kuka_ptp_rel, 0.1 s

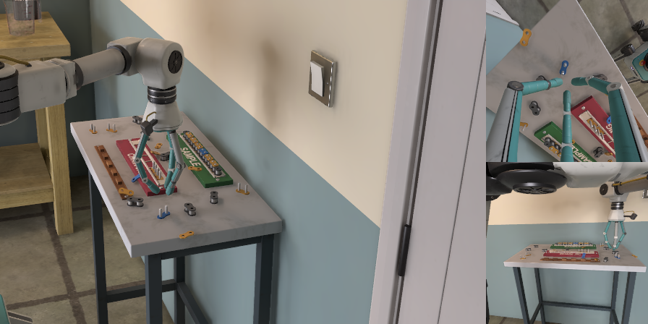R joints 91 82 -90 117 89 -89 -73, 470 -462 57, 1 0 -100, -31 95 0, 19, tips 0 -16 199, 14 8 200, -14 8 200. Torso joints 348. Base. Camera 12 -1834 756, 39 83 -40, 91 -41 3

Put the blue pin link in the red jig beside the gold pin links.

PTP_REL {A1 -0.52, A2 0.25, A3 -0.22, A4 0.23, A5 -0.49, A6 0.71, A7 0.62}
GRIP(18.6)
